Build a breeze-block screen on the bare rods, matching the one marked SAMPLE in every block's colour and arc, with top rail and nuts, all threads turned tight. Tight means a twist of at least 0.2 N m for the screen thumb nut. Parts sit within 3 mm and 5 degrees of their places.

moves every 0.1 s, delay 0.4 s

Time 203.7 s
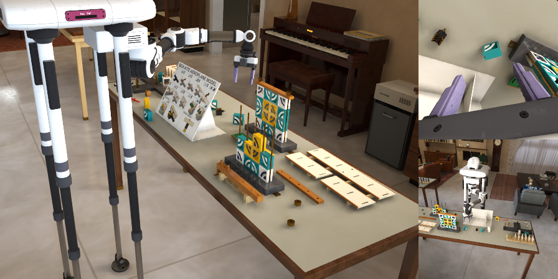C525 R543676778491597479592500461073e459616778

R498527494500498500500
R497525492
R497521491500499500500
R498512494
R499504498
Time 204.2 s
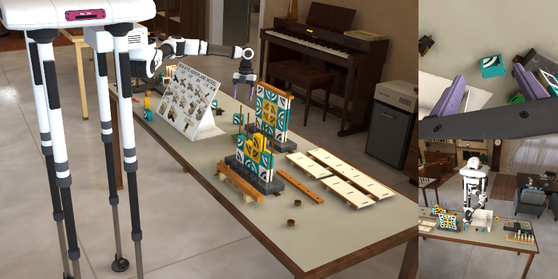C525 R543694776493597478594500467073e458624779

hold
hold
hold
Re501495500
R501500500
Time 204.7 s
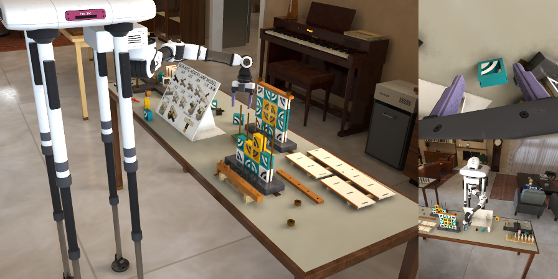C525 R542701774493597478595500468073e458627779

R501499500501500500500e509463496
R501499500e515452493
R501497502e514452490
R501499500e514463488
R501498501500500499500e515463486
R501498500e516466484
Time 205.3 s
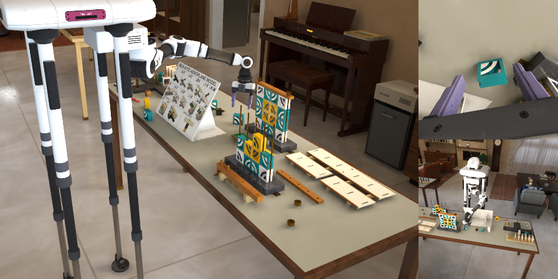C525 R542701773492598479595501468073e461615777

Re517471483
R502499500e519476482
Re519477480
R501499500e517480481
R501498500500500499500e512487487
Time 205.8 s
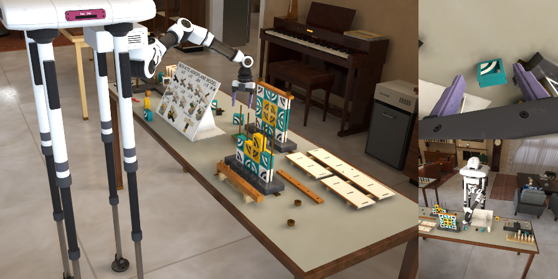C525 R542701773493597479595500468073e469598770

R500499500
hold
hold
hold
R498507496500501501495e498506504
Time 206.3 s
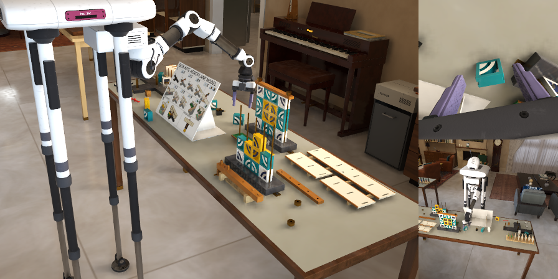C525 R542701773493597479595500468073e475590763

R496515493e496511507
R495520491e495514509
R495518491500501500500e494513509
R496515491e495510507
R496513493e498509505
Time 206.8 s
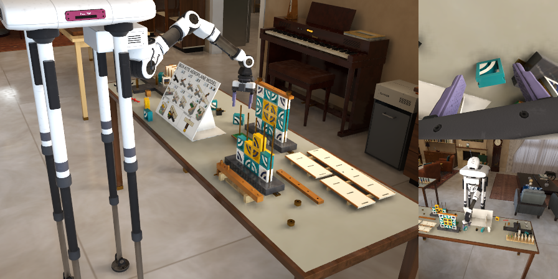C525 R541703772492597479595501467073e475593764

R498508495e498505503
Re499503502
hold
R500500500
hold
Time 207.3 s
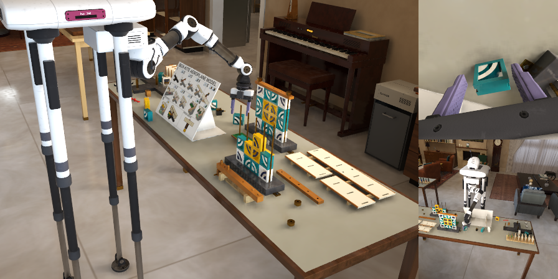C525 R539710768492597479594500466068e473598768

R500500500500500500460
R500500500500500500460
R500500500500500500460
hold
R500500500500500500460
R500500500500500500490
R500500500500500500490
R500500500500500500490
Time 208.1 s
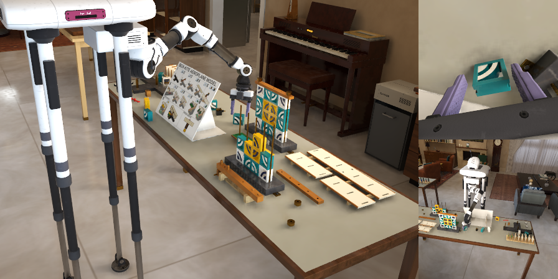C525 R539710768492597479594500467055e473598768

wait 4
R500488500500501500500e494496502
R500476500500503499500e487493505
R499466500500508498500e480490507
R499463499500512497500e478494509
R500460499500515497500e477497510
R500457499500517496500e476498510
R499449499500523495500e475499510
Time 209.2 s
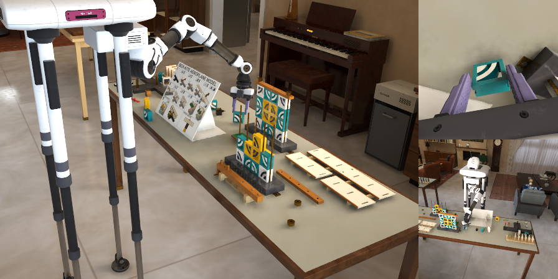C525 R539704768493598479593499464053e468595769

R499441499500528494500e475500509
R500435499500531493500e478502508
R500434499500532493500e484499505
R500433497501533493500e489498503
R501434493501534493500e495492499
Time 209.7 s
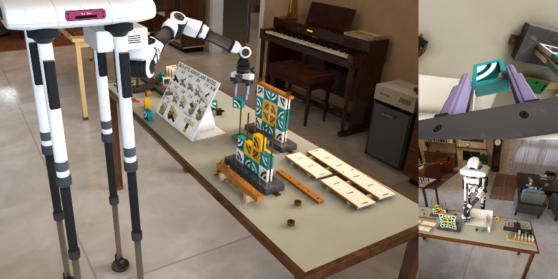C525 R539681768494598482576493436053e456594774

R502440480502538493500
R503447466503542493500
R504463451503542493500
R505478441503540494500
R506492435503537495500e521511498
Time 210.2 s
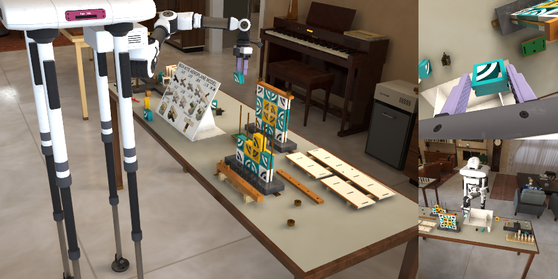C525 R540648767499599487528487405053e450591775

R506498433503535496500e526514497
R506501433503533496500e529508492
R505500433504533496500e530500487
R505500433504533496500
R505500433504533497500
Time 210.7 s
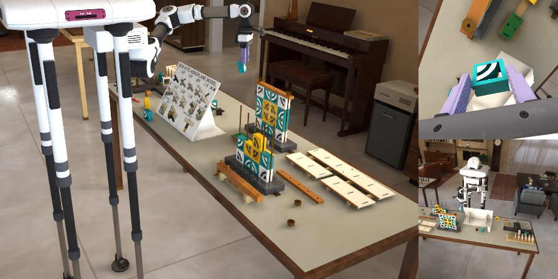C525 R542634740503600493459495409053e458590772

R506501433504533497500
R506500433505533497500
R505500433505533497500
R505499433505532498500
R505500434505532498500
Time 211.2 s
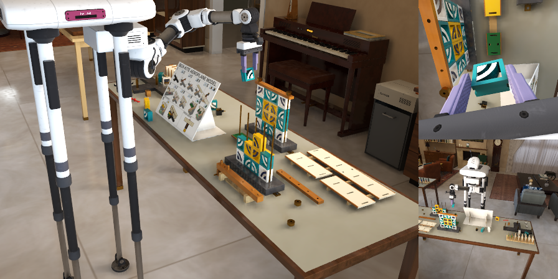C525 R545634703507600498412505452053e475590763

R505500433506533499500
R505500433506533499500
R505499433506533499500
R505499434506533499500
R505499435507532499500
